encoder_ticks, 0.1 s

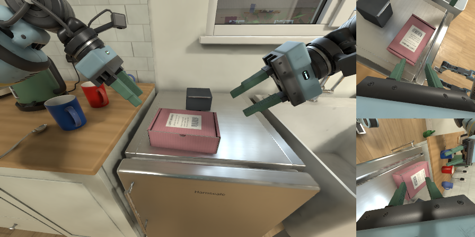R joints 136 47 -71 98 -54 73 -121, 524 -115 186, 4 74 -67, 4 67 74, 50. L joints 135 44 -64 97 -69 87 -14, 540 145 183, 16 -54 -82, -96 -28 0, 51. Torso joints 253. Base. Camera 248 9 321, 82 8 -57, 10 -100 0
3595,2586,1244,3165,1431,2882,676,50,3588,2550,1316,3153,1260,3037,1894,51,253,0,0,2048

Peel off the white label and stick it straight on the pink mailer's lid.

done
